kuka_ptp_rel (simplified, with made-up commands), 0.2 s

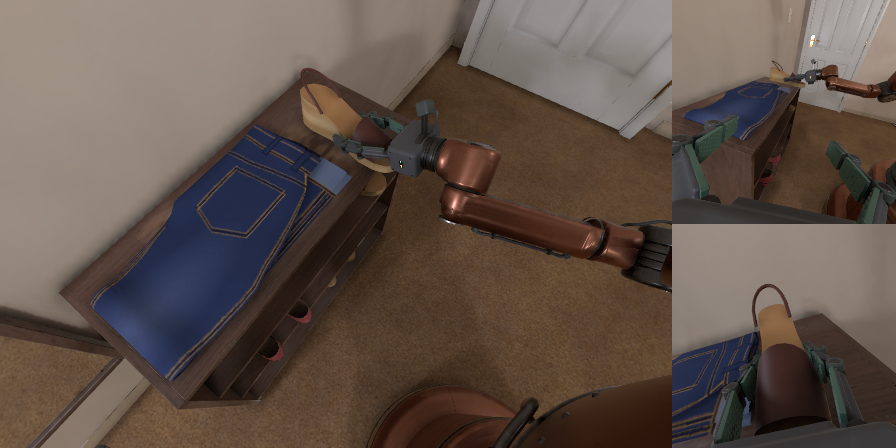R joints 2 37 -7 115 -9 -33 -134, 673 -420 678, 95 -4 -31, -4 -100 0, 72. L joints 6 49 7 123 113 -62 115, 522 203 733, 25 -93 -27, -97 -22 -11, 138. Torso joints 193. Camera 402 16 1232, 27 -37 -89, -81 -59 0

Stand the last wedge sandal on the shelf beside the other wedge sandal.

R: PTP_REL {A1 -2.51, A2 -0.41, A3 0.35, A4 2.25, A5 -1.07, A6 0.05, A7 0.28}
R: GRIP(53.3)
